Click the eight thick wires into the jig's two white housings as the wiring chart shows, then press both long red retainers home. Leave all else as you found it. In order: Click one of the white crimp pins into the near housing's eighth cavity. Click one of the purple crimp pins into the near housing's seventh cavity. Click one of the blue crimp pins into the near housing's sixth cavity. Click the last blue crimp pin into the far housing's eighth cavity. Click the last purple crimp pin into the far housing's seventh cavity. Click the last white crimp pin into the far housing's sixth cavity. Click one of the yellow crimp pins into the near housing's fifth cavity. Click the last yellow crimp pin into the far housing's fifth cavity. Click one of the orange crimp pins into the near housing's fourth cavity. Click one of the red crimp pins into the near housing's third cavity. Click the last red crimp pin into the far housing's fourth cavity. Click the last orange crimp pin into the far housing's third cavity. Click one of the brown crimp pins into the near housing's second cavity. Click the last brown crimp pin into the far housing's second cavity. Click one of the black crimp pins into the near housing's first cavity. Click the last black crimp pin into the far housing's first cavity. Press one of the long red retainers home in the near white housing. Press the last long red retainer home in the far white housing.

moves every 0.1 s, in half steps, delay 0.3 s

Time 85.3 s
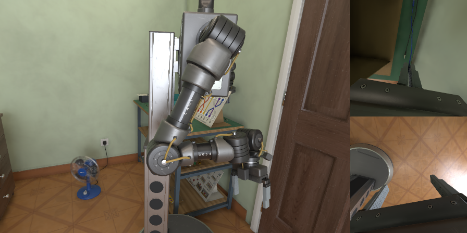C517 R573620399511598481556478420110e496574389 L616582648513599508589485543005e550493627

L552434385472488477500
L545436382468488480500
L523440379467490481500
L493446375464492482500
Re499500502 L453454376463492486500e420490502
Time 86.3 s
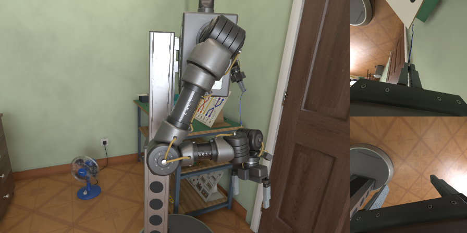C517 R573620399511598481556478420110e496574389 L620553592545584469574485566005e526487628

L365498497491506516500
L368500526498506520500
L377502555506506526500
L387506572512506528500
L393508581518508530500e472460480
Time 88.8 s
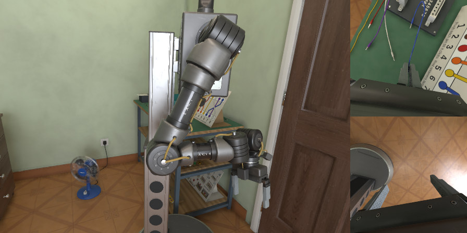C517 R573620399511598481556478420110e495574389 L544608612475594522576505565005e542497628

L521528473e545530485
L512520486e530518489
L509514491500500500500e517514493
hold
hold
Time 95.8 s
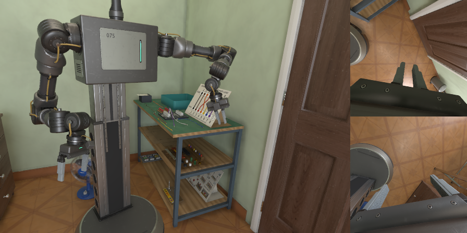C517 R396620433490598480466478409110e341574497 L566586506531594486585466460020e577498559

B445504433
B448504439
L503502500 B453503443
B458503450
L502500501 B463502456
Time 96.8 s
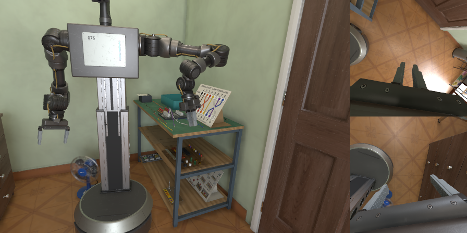C517 R342620502483598486429478433110e321574579 L527586493522594474559466427020e561498537

hold
B500501503
B500501510
B500501518
B500501526
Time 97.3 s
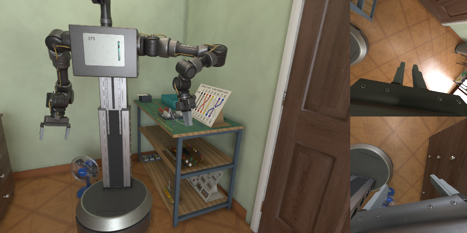C517 R340620509482598487427478435110e320574585 L524586494521594473557466425020e560498538

R503500500 L500500503 B500501533
L502500501 B500501541
R501500498 B500501548
B500501555
L500500503 B500501560
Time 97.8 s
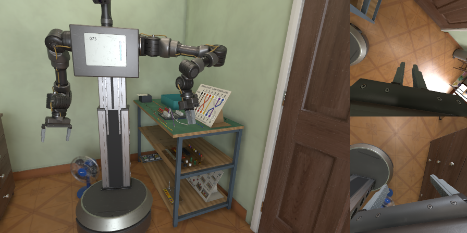C517 R346620503483598486433478429110e320574576 L530586506523594475563466431020e563498555

B500501565
B499501570
B499501575
R500500500 B499501579
L500498503500498500500 B500501581
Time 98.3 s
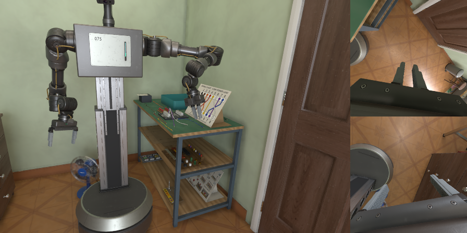C517 R362620492487598482450478416110e321574557 L542586535528594481577466446020e562498592

B499501583
B499501584
B499501585
B499501586
B499501587
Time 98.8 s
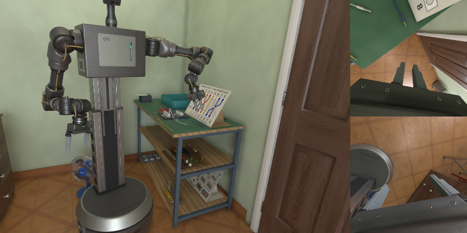C517 R388621484493598479477478405110e330575533 L547586578532594490590466472020e549498639

B499501586
B499501582
B499502579
B499502576
B499502573
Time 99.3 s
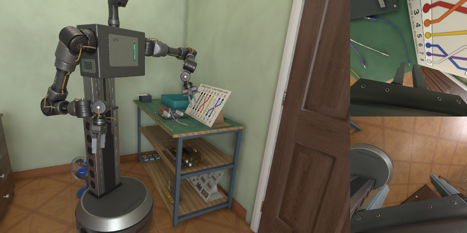C517 R416620484499598478508478403110e345575513 L538586623534594501594466501020e521498681

B499502569
B499502564
L501500498 B499502558
B498502551
B498502546
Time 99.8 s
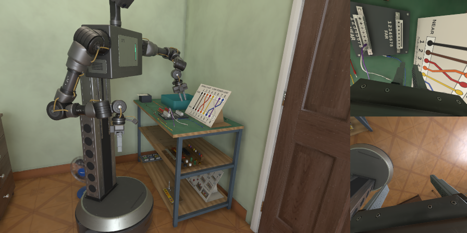C517 R439620491505598479533478408110e363575500 L520586657533594510590466526020e489498708

B499502539
B499502531
L501500498 B498502523
R498500499 L502500497500502500500 B498502517
R497500498 B498502510
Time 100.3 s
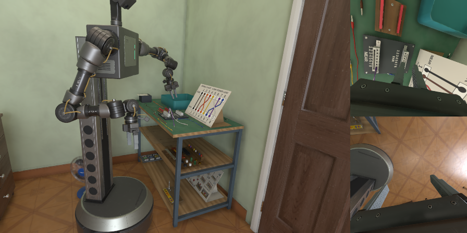C517 R453620498509598480549478415110e375575494 L503586676530594515584466541020e466498720

hold
hold
L501500498
hold
hold
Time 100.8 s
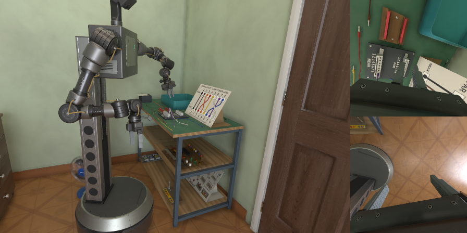C517 R455620500510598480552478418110e377574493 L499586680530594516583466544020e461498722

hold
L516506482500524503500 B500500500
L535512461503552507500
L555520441504582508500
L568524425505600506500
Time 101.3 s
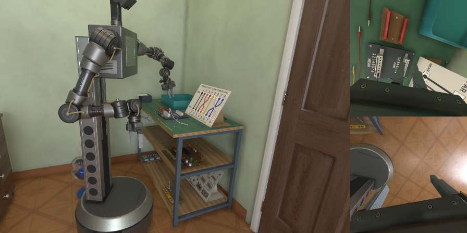C517 R455620500510598480552478418110e377574493 L500587679530594515585466540020e462498722

L574526417504610501500
L574526413505612496500e543520474
L574526413505612489500e546516469
L574526410506614485500
L573526407505614479500
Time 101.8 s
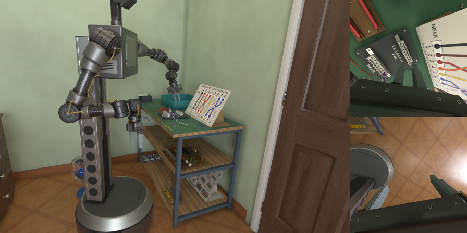C517 R455620500510598480552478418110e377574493 L516593660530595493587470461020e471503717

L569526407503610475500
L569524407503608468500
L566524407502608462500e550522450
L563524408503606458500
L563522408502604452500
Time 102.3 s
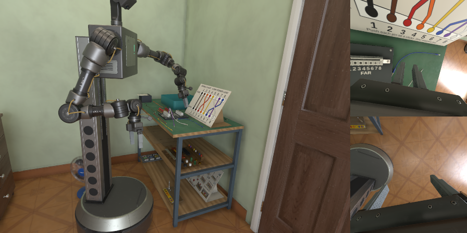C517 R455620500510598480552478418110e377574493 L534600637528591468511464407020e483509706

L559524410501598447500
L557526413501594444500
L548530422500582448500
L541536431500566456500
L525542454500540473500
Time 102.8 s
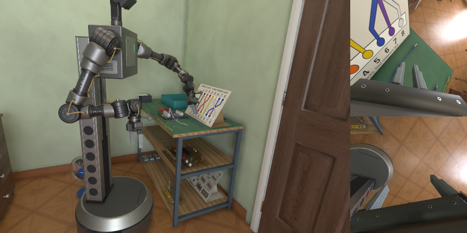C517 R455620500510598480552478418110e377575494 L549606614525580446424482438020e496516691

L513540475499518487500
L503526492
hold
hold
hold
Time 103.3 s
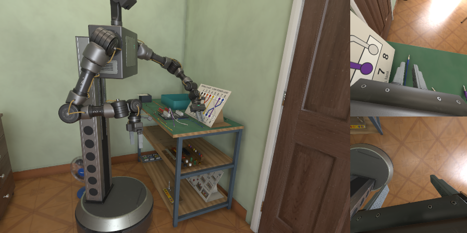C517 R455621500510598480552478418110e377575494 L555615604522574437406500466020e501523678

hold
L506512487495500497494
L512524476491500496500
L511528471492500497500
L511518474
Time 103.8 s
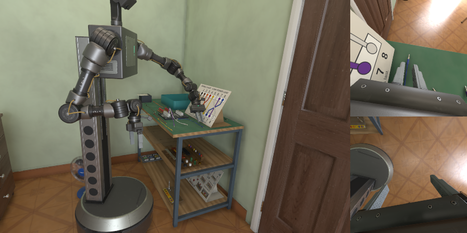C517 R455620500510598480552478418110e377574494 L556615603524573436406500466020e501524678

L504510483
L502502494
hold
hold
hold
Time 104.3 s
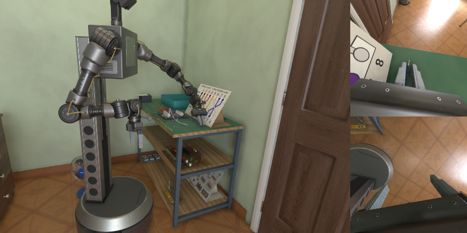C517 R455621500510598480552478418110e377574494 L558620598524571434406500466014e501529672

hold
L503500500
hold
hold
hold
L500502500
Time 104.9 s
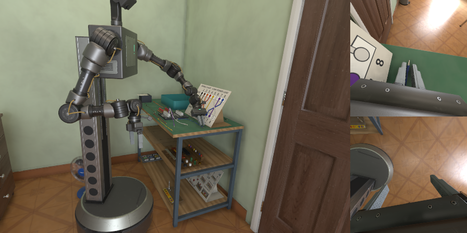C517 R455621500510598480552478418110e377574494 L558620598524571434406500466014e501529672

L500506500
L500508500
L498510499
L498510499
L497510500
L499510502
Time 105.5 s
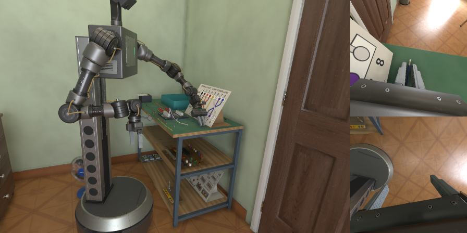C517 R455620500510598480552478418110e377574494 L558621598525571434406500466014e501530671

L499512502
L500500500
hold
L500500500500500500500
hold
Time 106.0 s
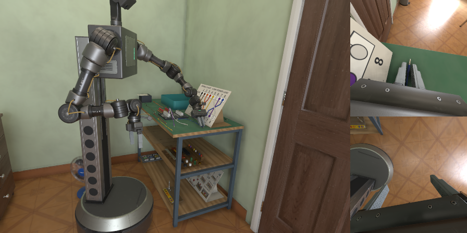C517 R455620500510598480552478418110e377574494 L558622598525571434406500466014e501531671

hold
hold
L502502501
L502502501500500500486
hold
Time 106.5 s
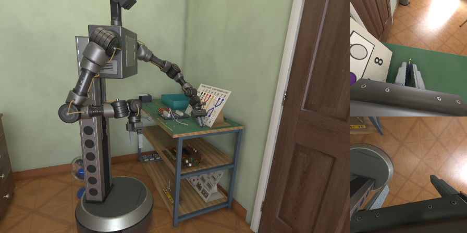C517 R455620500510598480552478418110e377575494 L558622598525570433406500466015e501531671

hold
hold
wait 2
L500488500
L499470502
L494450505498498506500
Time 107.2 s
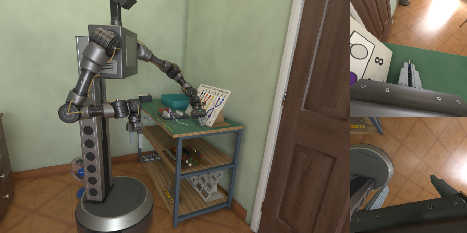C517 R455620500510598480552478418110e377574494 L558622598525570433406500466005e500531671

L485436511496498512500
L482418514492500514500
L483406517492500514500
L483398517494498513500
L483392517495498511500
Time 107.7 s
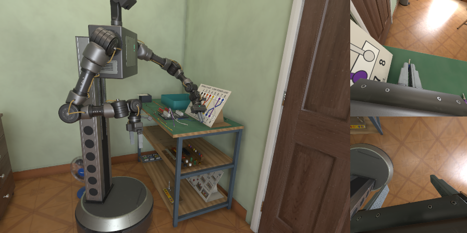C517 R455621500510598480552478418110e377575494 L556609600521570432407494464005e501522679

L483392517497498508500
L482394514498496506500
L483402510505490506500
L484414506511484508500
L483426496521474512500e511434498
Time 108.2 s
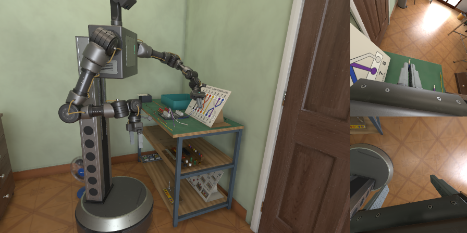C517 R455621500510598480552478418110e377575494 L552583605518569430409485462005e497507692

Re500500500 L482436487528462515500e525426476
Re499500502 L483442483533452519500e540420450
L482446480535442523500e551418426
Re500500500 L480454476534426532500e560416391
L476464475529414538500e558422370
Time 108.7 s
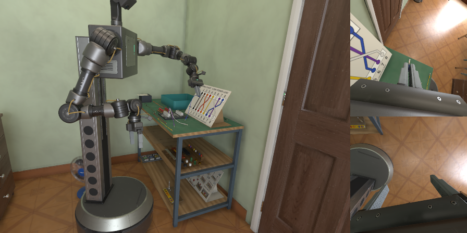C517 R455621500510598480552478418110e377575494 L547565604526583450424485437005e501490691

L469476478521404542500
L465478480513400541500e530446396
L458486483501398537500e513448433
L456492486490396532500e503466468
L454500489483394527500e499498502
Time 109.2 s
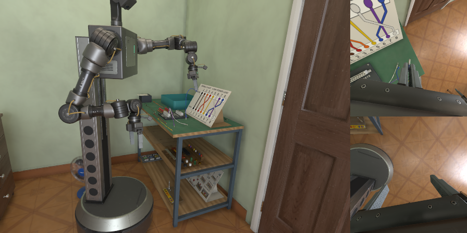C517 R455621500510598480552478418110e377575494 L541556598518597486492488401005e512473664

L453508494480394525500e498526523
L450512494477396523500e495536538
L450512494476394520500e493536541
L446514493476394517500e491534540
L443520494478396514500
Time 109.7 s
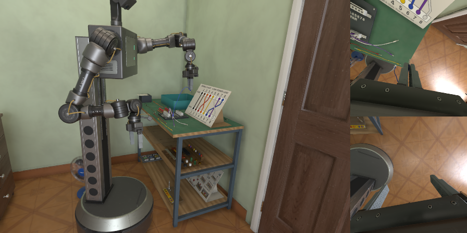C517 R455620500510598480552478418110e377574494 L529556596507598484575484436005e512473664

L446538496482408514500
L453554501486424512500
L447550512490438510500
L441536521493446507500
L444538527497460508500
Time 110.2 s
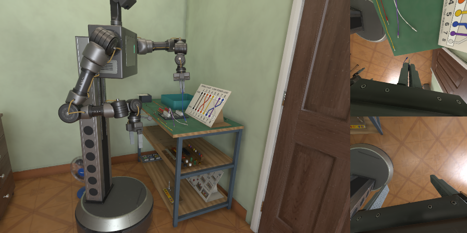C517 R455620500510598480552478418110e377574493 L516564595513596475598491515005e511483671

L454548526500476507500
L462544529501490508500e493528517
L467528533501496508500
L470510532501500506500
L471502526
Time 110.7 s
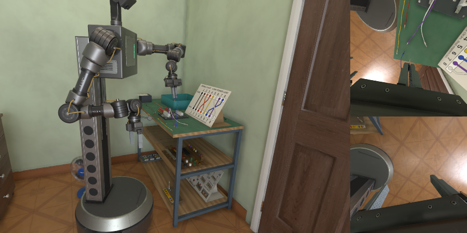C517 R455621500510598480552478418110e377574494 L503575601514596477590497544005e510492673

L482500514
L494500505
hold
hold
hold
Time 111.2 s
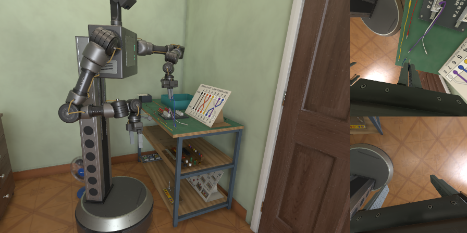C517 R455620500510598480552478418110e377574494 L498576606512597477590499544005e508493678

hold
L490504525497498498500
L478508551491496496500
L466514569476498500500e396534647
L459514574463500503500
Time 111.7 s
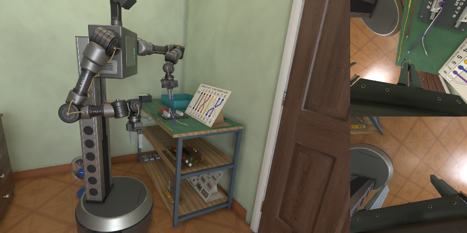C517 R455621500510598480552478418110e377574494 L498576608512596477590499544005e507493680

L458512580458500500500
L459512589464498492500
L460520594476498483500
L464532595489498475500
L474546595496496470500
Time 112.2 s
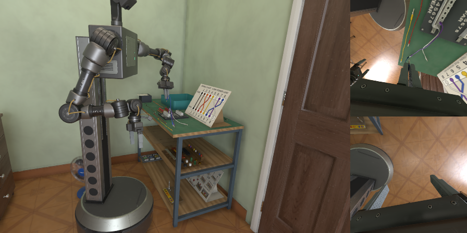C517 R455620501510598480552478418110e377575494 L489580627514587453589510545005e469502718

L489560591495492472500
L509568577491486479500
L532570548483482490500
L547564521481482499500
L546550501
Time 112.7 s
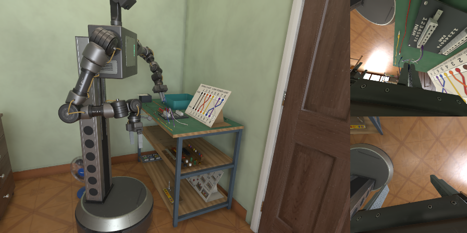C517 R455620500510598480552478418110e377575494 L484592649534578448587495549005e436499729

L532532493496496502500
L516516494
hold
hold
hold
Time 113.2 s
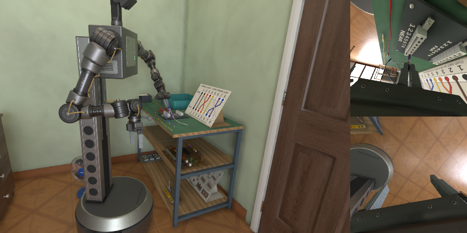C517 R455621500510598480552478418110e377575494 L493603651538573444583500556005e443506727

L500504500
L500510500
L498514499
L498516499
L500516500e512506496
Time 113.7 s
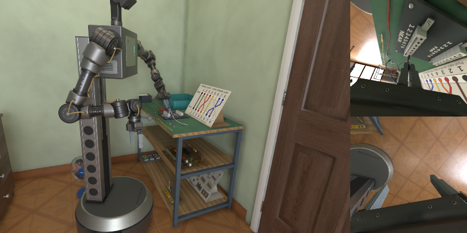C517 R455621500510598480552478418110e377575494 L493604651538573444583500556005e443506727

L500514500
L500512500
L499510502
L500508500
L501508498
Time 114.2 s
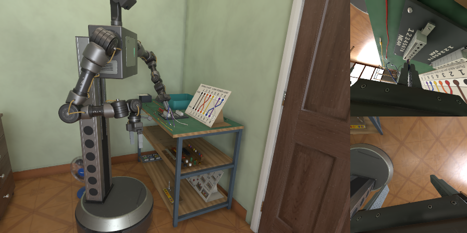C517 R455621500510598480552478418110e377575494 L493607651538573444583500556005e446508726

hold
hold
hold
hold
hold
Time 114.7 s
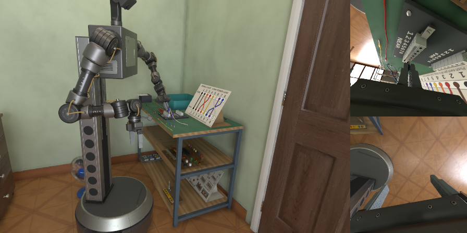C517 R455620500510598480552478418110e377575494 L493609651538573444583500556005e446509726

L500506500
L500510500
L499512502
L499514502
L498514503
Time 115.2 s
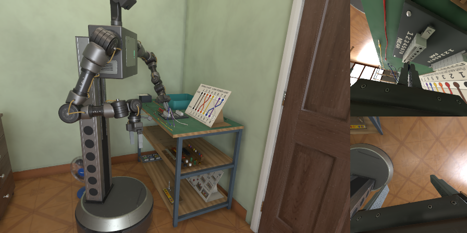C517 R455620500510598480552478418110e377575494 L493609651538573444583500556005e446510726

L498518503
L495520504
L497522505
L502500501502500501500
L501496498
